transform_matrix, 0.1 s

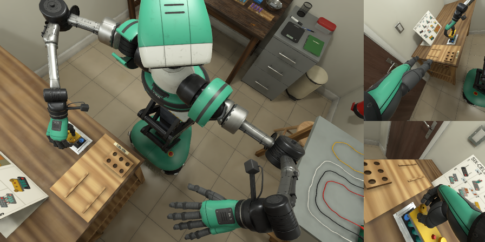R 478 -176 956, 0 1 -100, 85 53 0, 29, tips 15 25 124, 21 68 126, 4 68 125, -12 69 122, -27 71 109. L 342 387 1223, -17 -9 -98, -79 61 8, 49, tips 69 -87 87, 34 -146 93, 6 -157 98, -23 -147 95, -49 -123 82. Base. Camera 439 268 1798, -39 -15 -91, -62 77 14
right matrix: -0.534 0.846 0.000 0.478 0.846 0.534 0.008 -0.176 0.006 0.004 -1.000 0.956; gripper: 0.029; thumb: 0.015 0.025 0.124; index: 0.021 0.068 0.126; middle: 0.004 0.068 0.125; ring: -0.012 0.069 0.122; little: -0.027 0.071 0.109
left matrix: -0.589 -0.790 -0.171 0.342 -0.789 0.608 -0.089 0.387 0.174 0.083 -0.981 1.223; gripper: 0.049; thumb: 0.069 -0.087 0.087; index: 0.034 -0.146 0.093; middle: 0.006 -0.157 0.098; ring: -0.023 -0.147 0.095; little: -0.049 -0.123 0.082
base: 0.000 0.000 0.000

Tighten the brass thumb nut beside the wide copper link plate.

right matrix: -0.542 0.840 0.000 0.479 0.840 0.542 0.013 -0.176 0.011 0.007 -1.000 0.956; thumb: 0.015 0.024 0.124; middle: 0.004 0.069 0.125; ring: -0.012 0.068 0.122
left matrix: -0.589 -0.790 -0.171 0.342 -0.789 0.608 -0.088 0.387 0.173 0.083 -0.981 1.222; thumb: 0.069 -0.088 0.087; middle: 0.005 -0.157 0.098; ring: -0.023 -0.148 0.093; little: -0.048 -0.124 0.083
